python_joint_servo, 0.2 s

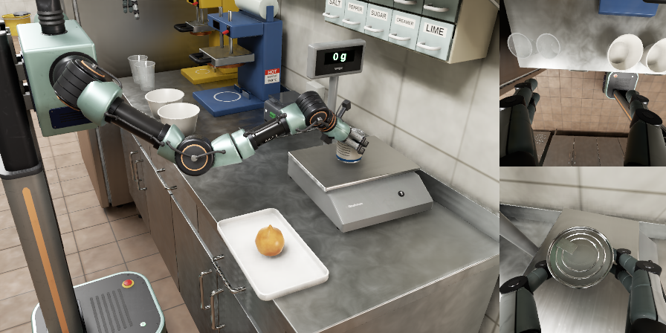R joints 47 29 64 44 -69 62, 761 -433 165, 74 19 -65, 25 -97 1, 66, tips 0 -45 145, 12 37 146, -12 39 146. L joints 2 124 79 -57 98 -99, 402 578 386, 0 0 -100, 0 -100 0, 126, tips 0 75 145, 12 -74 147, -12 -74 147. Torso joints 685. Camera -35 -1370 761, 39 78 -49, 89 -45 0
right.servo_j([0.828, 0.514, 1.117, 0.763, -1.206, 1.087])
right.gripper.move(0.066)
right.move_thumb(0.000, -0.045, 0.145)
right.move_index(0.012, 0.037, 0.146)
right.move_middle(-0.012, 0.039, 0.146)
left.servo_j([0.027, 2.164, 1.380, -0.991, 1.703, -1.730])
left.gripper.move(0.126)
left.move_thumb(0.000, 0.075, 0.145)
left.move_index(0.012, -0.074, 0.147)
left.move_middle(-0.012, -0.074, 0.147)
torso.move(0.685)

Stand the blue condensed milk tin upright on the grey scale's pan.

right.servo_j([0.827, 0.515, 1.116, 0.765, -1.205, 1.087])
right.gripper.move(0.051)
right.move_thumb(0.000, -0.015, 0.139)
right.move_index(0.012, 0.013, 0.142)
right.move_middle(-0.012, 0.014, 0.141)
left.servo_j([0.029, 2.162, 1.381, -0.993, 1.704, -1.729])
